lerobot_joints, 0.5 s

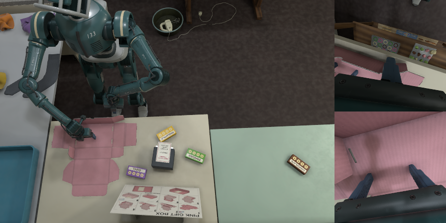R joints 77 12 -114 64 90 -60 52, 514 -68 15, 1 1 -100, -6 100 1, 89. L joints 84 37 -121 119 58 -54 99, 357 101 65, 14 -17 -98, -8 98 -18, 0. Torso joints 468. Base. Camera 917 527 1512, -36 -7 -93, -4 100 -5
{"right_j1.pos": 77.3, "right_j2.pos": 11.6, "right_j3.pos": -114.0, "right_j4.pos": 64.1, "right_j5.pos": 89.9, "right_j6.pos": -60.2, "right_j7.pos": 51.6, "right_grip.pos": 81, "left_j1.pos": 84.4, "left_j2.pos": 36.7, "left_j3.pos": -120.6, "left_j4.pos": 119.1, "left_j5.pos": 58.2, "left_j6.pos": -53.7, "left_j7.pos": 99.1, "left_grip.pos": 0, "t1.pos": 468.4, "forward.pos": 0.0, "left.pos": 0.0, "turn_left.pos": 0.0}

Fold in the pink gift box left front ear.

{"right_j1.pos": 74.9, "right_j2.pos": 10.9, "right_j3.pos": -114.1, "right_j4.pos": 60.5, "right_j5.pos": 90.1, "right_j6.pos": -59.0, "right_j7.pos": 49.1, "right_grip.pos": 95, "left_j1.pos": 83.3, "left_j2.pos": 37.3, "left_j3.pos": -123.8, "left_j4.pos": 108.1, "left_j5.pos": 62.0, "left_j6.pos": -44.8, "left_j7.pos": 88.9, "left_grip.pos": 0, "t1.pos": 467.7, "forward.pos": 0.1, "left.pos": 0.0, "turn_left.pos": 0.0}
